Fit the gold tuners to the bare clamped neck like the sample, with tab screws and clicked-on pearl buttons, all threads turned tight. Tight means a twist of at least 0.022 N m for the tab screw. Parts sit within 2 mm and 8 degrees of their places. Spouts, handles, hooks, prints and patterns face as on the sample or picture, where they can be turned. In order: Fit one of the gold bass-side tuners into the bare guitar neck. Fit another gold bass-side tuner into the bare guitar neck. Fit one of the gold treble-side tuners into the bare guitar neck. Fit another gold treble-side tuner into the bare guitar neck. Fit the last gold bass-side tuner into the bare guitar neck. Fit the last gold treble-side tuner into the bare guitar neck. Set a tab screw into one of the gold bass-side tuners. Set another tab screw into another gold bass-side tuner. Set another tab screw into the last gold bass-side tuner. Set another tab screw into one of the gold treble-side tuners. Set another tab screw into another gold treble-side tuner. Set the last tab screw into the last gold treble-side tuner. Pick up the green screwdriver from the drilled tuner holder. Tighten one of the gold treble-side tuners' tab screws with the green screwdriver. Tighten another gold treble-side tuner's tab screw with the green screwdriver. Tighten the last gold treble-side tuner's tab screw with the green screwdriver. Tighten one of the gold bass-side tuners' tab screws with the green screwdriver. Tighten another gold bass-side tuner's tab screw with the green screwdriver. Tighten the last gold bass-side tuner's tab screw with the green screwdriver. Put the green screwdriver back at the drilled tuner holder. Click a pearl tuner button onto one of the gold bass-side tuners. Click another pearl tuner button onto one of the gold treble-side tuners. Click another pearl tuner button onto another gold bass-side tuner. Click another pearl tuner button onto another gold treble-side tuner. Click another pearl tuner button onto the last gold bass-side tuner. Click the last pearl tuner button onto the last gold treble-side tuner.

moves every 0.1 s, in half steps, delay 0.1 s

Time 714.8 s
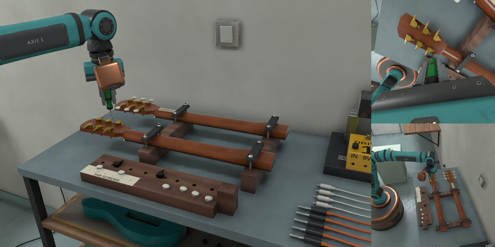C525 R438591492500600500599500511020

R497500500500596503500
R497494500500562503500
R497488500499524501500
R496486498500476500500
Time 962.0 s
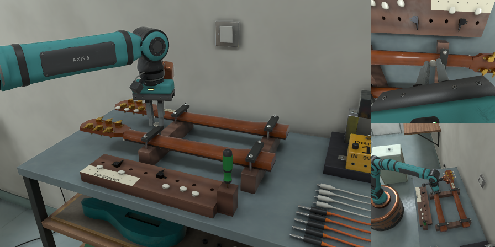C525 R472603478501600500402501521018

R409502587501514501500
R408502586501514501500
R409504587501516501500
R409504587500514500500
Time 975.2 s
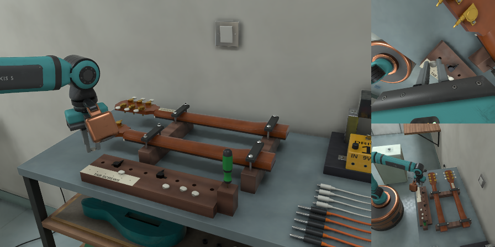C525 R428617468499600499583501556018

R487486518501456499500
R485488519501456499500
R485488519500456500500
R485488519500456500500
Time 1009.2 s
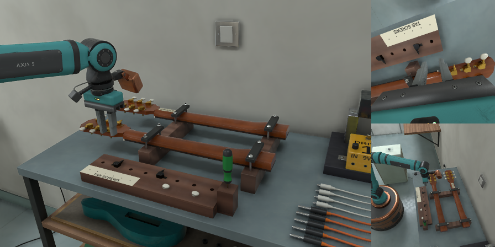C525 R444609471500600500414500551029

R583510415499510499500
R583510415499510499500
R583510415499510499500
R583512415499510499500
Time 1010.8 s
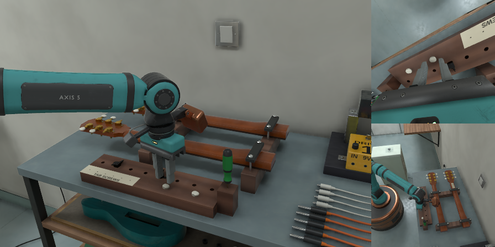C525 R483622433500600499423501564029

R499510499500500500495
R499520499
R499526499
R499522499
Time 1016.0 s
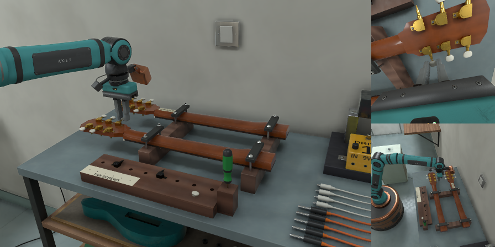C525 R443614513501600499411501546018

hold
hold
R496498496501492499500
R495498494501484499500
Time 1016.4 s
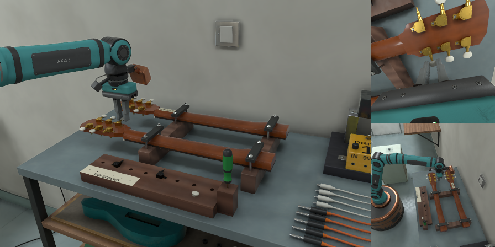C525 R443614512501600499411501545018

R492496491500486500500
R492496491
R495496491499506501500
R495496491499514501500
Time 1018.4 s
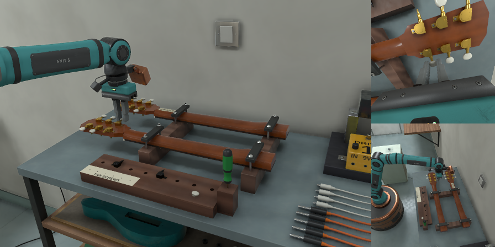C525 R443614512500600500411500546028

hold
R499496499500500500500
R499494499
R499478496500506500500
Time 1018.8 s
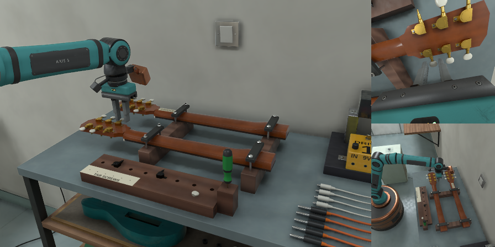C525 R443614512500600500411500546026

R500464492500512500500
R508456479500524500500
R515464467500534500500
R520472457500542500500
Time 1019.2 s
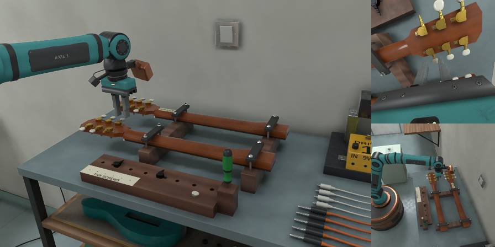C525 R444608509500600500418500557026

R522478453500546500500
R522484453500546500500
R522488453499544499500
R522492453499544499500
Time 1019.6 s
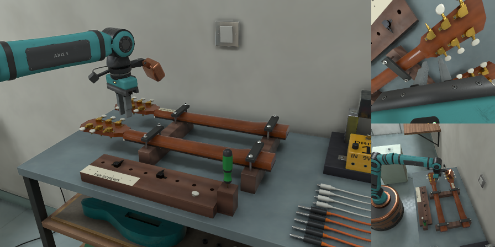C525 R449605500500600500438500578026

R522492456499544499500
R523494454500544500500
R522494453500544500500
R522496453500544500500
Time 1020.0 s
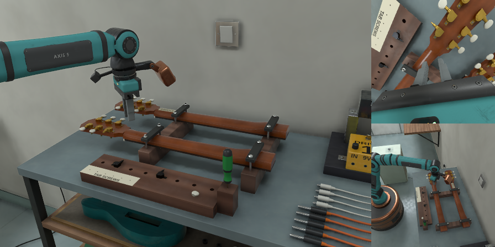C525 R454605492500600500463500593026

R522494453499544499497
R520496454499544499497
R520496454499544499500
R522496453500544500500
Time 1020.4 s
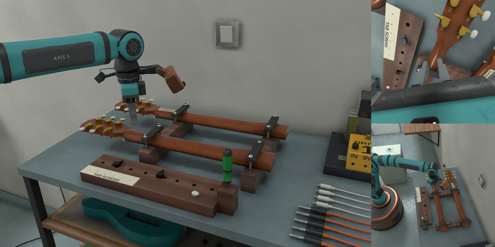C525 R458604483500600499491501600023

R523496454500544500500
R523496454500544500500
R520496454499542499500
R522494453499542499500
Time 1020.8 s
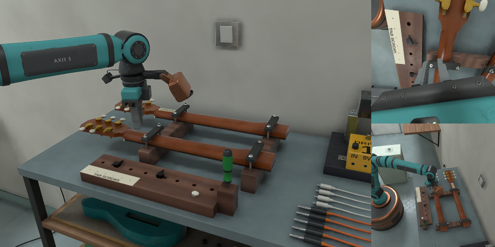C525 R463604475500600500519500598023

R522494453500544500500
R523494454500544500500
R522496453500544500500
R520496454499544499500
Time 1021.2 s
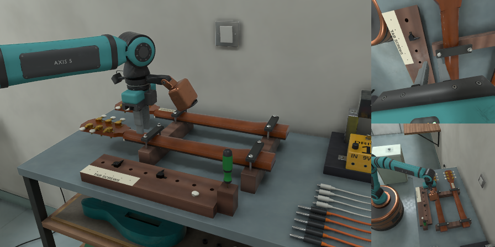C525 R467604467499600500546500589023

R520496454499544499500
R522496456500544500500
R523496454500544500500
R522496453500544500500
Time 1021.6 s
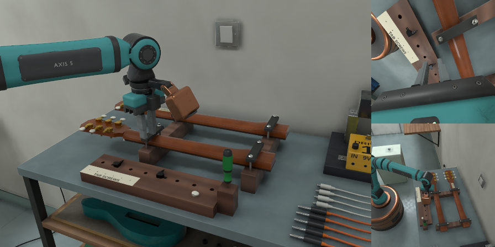C525 R472604458500600500569500572023

R522496453499544499500
R522496453500544500500
R523496454500544500500
R522496453499544501500
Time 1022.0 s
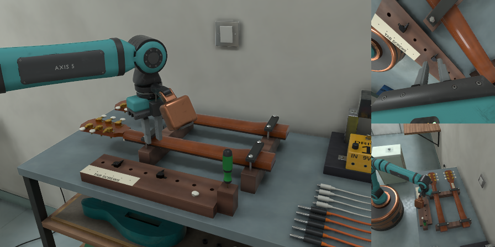C525 R476604450500600500587500549023

R523496454497544500500
R523498454499544499500
R524500456500544500500
R524504456500544500500
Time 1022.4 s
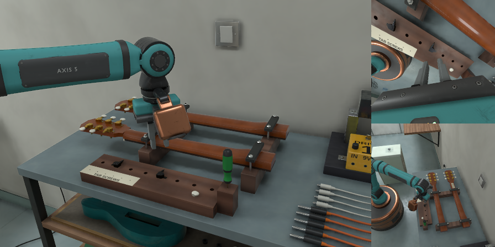C525 R481604441500600500597500523023

R526508457500544500500
R527510459500544500500
R527512459500544500500
R530516459500544500500
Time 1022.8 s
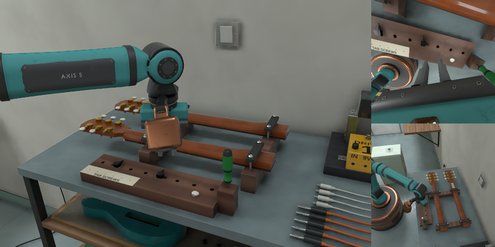C525 R487606434499600500600501494023

R530522462499544499500
R533526464499544499500
R534532469500544500500
R536538472500544500500
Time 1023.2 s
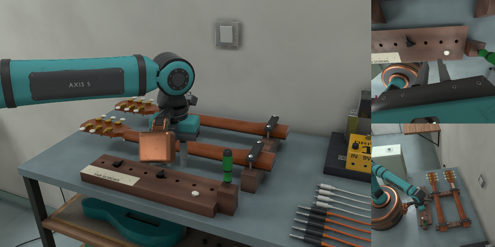C525 R493611427500600500594500466023

R536542475500542500500
R532540481500538500500
R526534484500532500500
R517528489500522500500
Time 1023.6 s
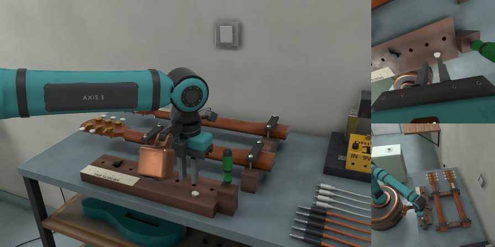C525 R499619424499600501583501444023

R510518493500514500500
R503508497
hold
hold
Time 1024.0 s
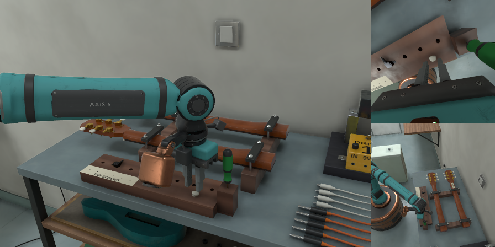C525 R501622423499600501579501438023

hold
R497508500
R497520500
R499526499
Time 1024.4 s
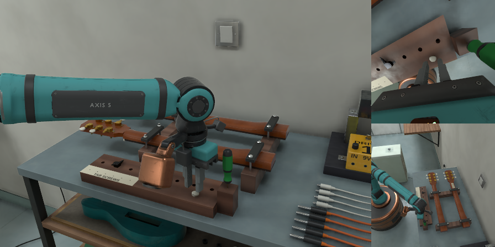C525 R501624423499600501579501439023

R499522499
R499514499
R497510500
hold
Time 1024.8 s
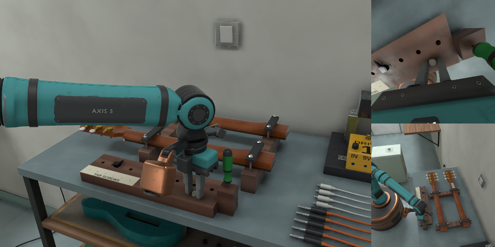C525 R501628423499600501579501439023

hold
hold
R499498499499500499494
hold
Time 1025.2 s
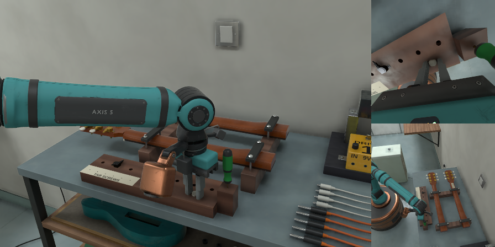C525 R501628423499600500579501439019

R497498500500500500494
hold
R497498500500500500494
hold
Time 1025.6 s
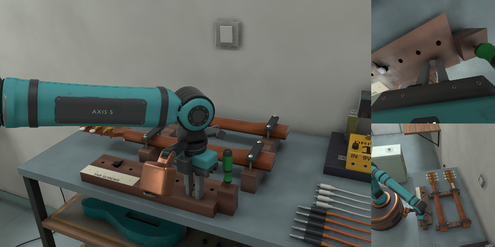C525 R501628423499600500579501439018

hold
R496490498
R494484500500496500500
R487480501500488500500
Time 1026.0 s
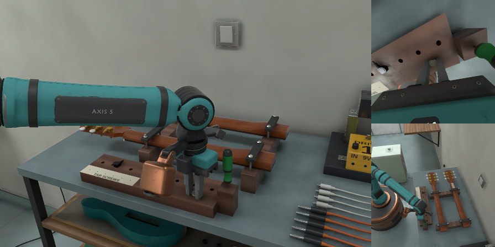C525 R501627423499600500579500439018

R479482506500480500500
R468480510501470499500
R463478513501462499500
R460476515500458500500
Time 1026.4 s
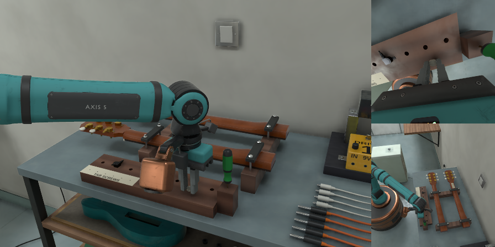C525 R496624425500600500589500454018

R460480518500456500500
R460480521500456500500
R458482522500456500500
R461482523500458500500
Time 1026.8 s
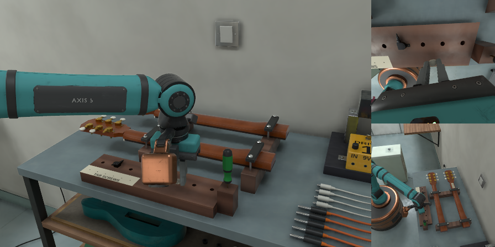C525 R489621428499600500598500481018

R462484524500458500500
R464484525500456500500
R462486527500456500500
R464486528500456500500
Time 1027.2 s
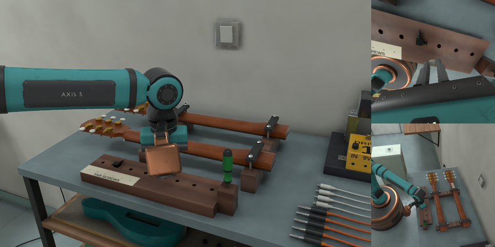C525 R483618433499600499600501509018

R464486528501456501500
R464486528503456500500
R466488528501458499500
R466488531501458499500
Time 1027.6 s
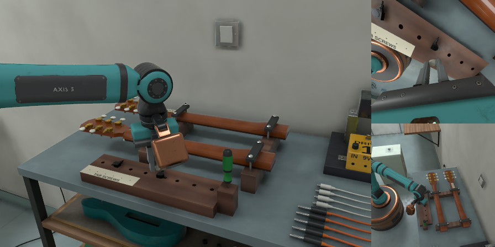C525 R476617439499600500593501536018

R466490531500456500500
R468490530500456500500
R468490530500456500500
R466488531500456500500
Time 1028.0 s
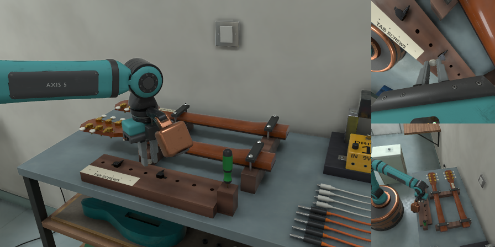C525 R471615445500600499579501561018

R465490530500456500500
R466490531501458499500
R468490530501458499500
R468490530501456501500
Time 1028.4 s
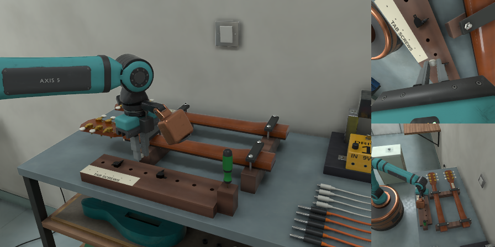C525 R465614450500600499559500581018

R466490531500456500500
R466490531500456500500
R466490531501456499500
R466490528501456501500
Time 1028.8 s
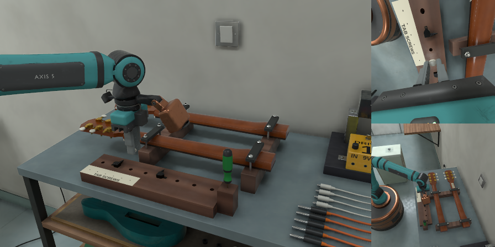C525 R459613456500600499534501594018

R466488528501458501500
R466488531500458500500
R466488531501458499500
R466490531501456499500
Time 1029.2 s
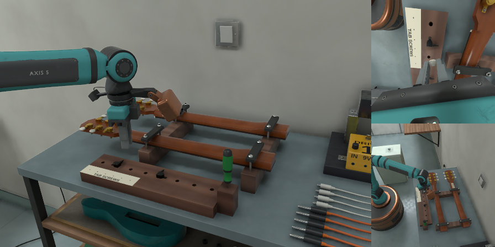C525 R453611462500600499507501600018

R466490531500456500500
R466490531500456500500
R466490531500456500500
R468490530501456501500
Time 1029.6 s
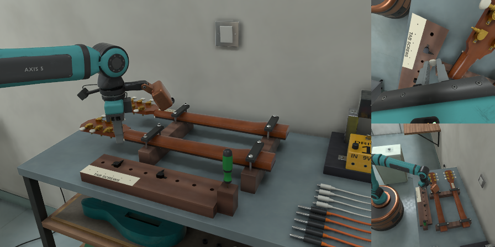C525 R448610468500600499478501598018

R468490530501458501500
R468492530500458500500
R466492531500456500500
R466492531501456499500
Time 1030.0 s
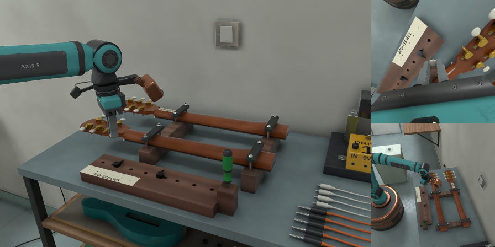C525 R442609474500600499452501587018

R466494531503456500500
R465496530501458501500
R466498531500456500500
R468500530500456500500
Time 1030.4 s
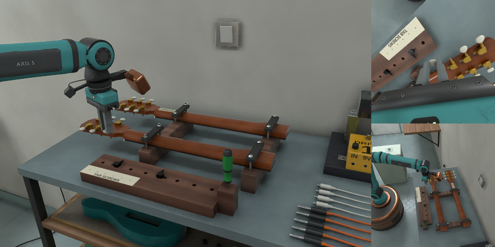C525 R436608480500600500429500570018

R468504530500458500500
R471510524500464500500
R477514522500468500500
R482518513501476501500
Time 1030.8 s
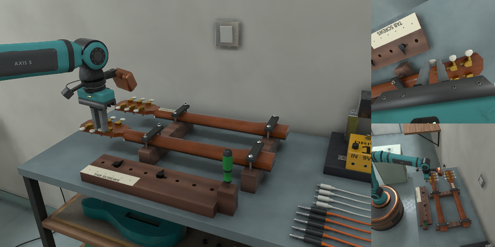C525 R431610485501600499414501551018

R490520507501484501500
R496518501500492500500
R497514500
hold
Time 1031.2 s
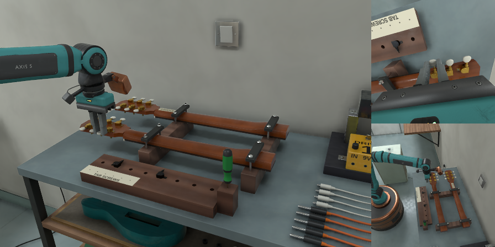C525 R430614486500600500410500544018

hold
hold
R499498501
R501498504
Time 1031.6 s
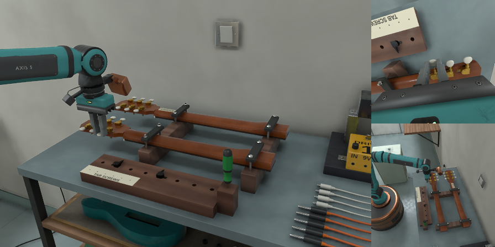C525 R430614486500600500410501544018

R503498509
R504498510
hold
hold
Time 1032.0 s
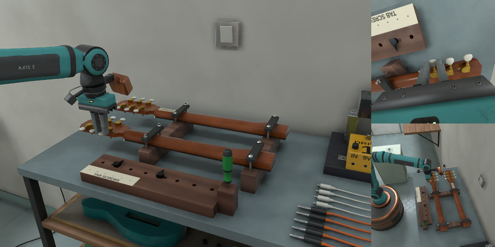C525 R431614488500600499410501544018

hold
R499498501500492500500
R500498503500484500500
R501498507
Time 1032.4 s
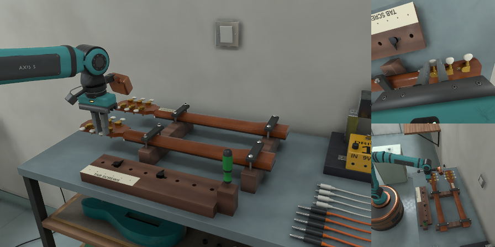C525 R431614488500600499408501540018

R503498509
R501498507501506499500
R501498507501516499500
R501498507503522497500
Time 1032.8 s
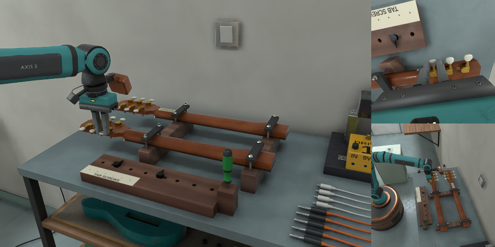C525 R431614488500600499409501541018

R501498507501522499500
R501498507504514499500
hold
R503498506503504497500
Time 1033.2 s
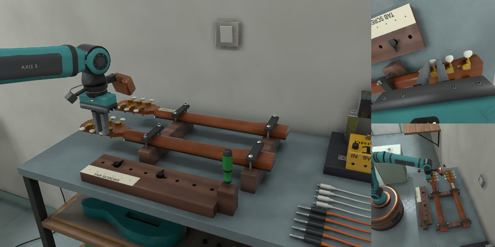C525 R431614488500600499413500549018

hold
hold
R500498503504494499500
R499498501504488499500
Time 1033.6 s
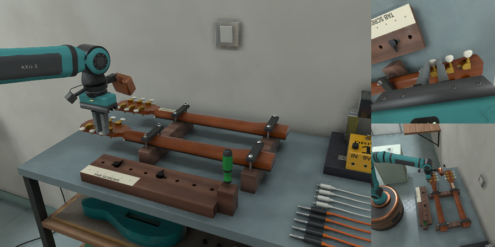C525 R431614488500600499413501548018

R499498499504488499500
R497498497501494499500
hold
hold
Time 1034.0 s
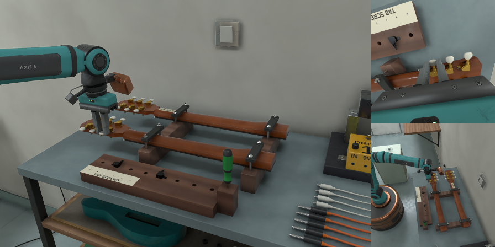C525 R431614488501600500410501544018

hold
R497498500500500500510
R497498500500500500508
hold
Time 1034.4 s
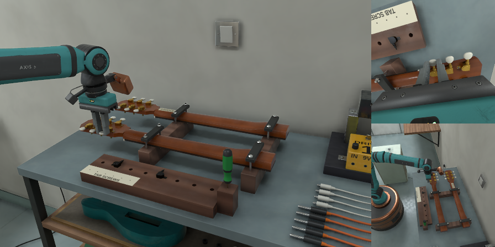C525 R431614488500600500410501544018

hold
hold
hold
R499494499
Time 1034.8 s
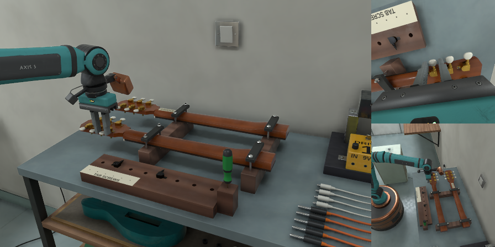C525 R431615488500600500410501544026

R499476499
R499454499
R496424498
R494402497500500500540
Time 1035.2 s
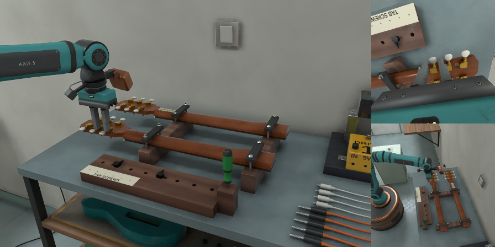C525 R431608488500600500410501544026

R493388493500500500540
R490388490500500500540
R488400487500500500520
R488418487
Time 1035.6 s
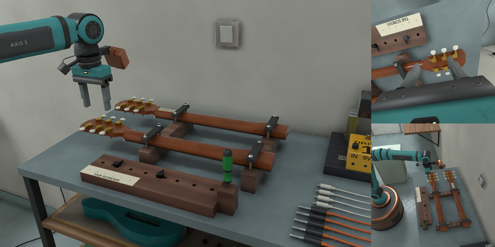C525 R430588487501600500410500544070

R490440490
R493460493
R494478497
hold
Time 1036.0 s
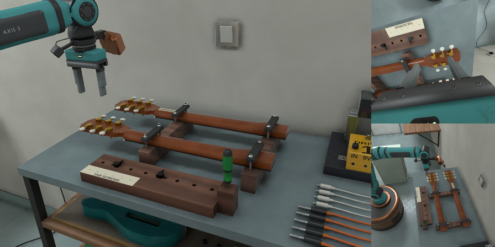C525 R429579485500600500410500544070

hold
hold
hold
hold
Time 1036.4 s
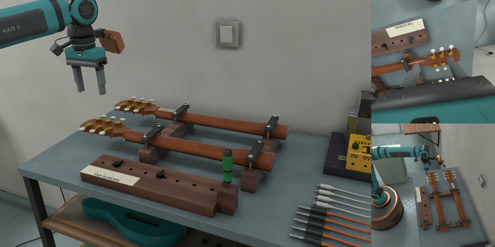C525 R429579485500600500410500544070

hold
hold
hold
hold
